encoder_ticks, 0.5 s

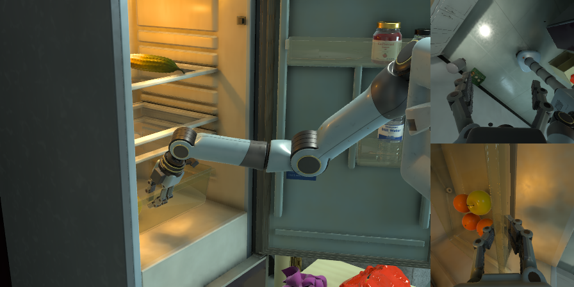R joints 36 24 60 2 -70 -55, 625 -549 92, 38 -38 -84, -59 60 -54, 12. L joints -5 137 65 135 -103 -17, 357 584 619, 0 0 -100, 0 -100 0, 104. Torso joints 706. Camera 595 880 700, -10 -95 -30, -99 10 0
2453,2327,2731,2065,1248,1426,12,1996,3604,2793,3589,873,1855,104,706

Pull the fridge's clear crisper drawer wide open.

2363,2323,2893,2065,1170,1469,0,2002,3599,2796,3584,872,1856,104,707
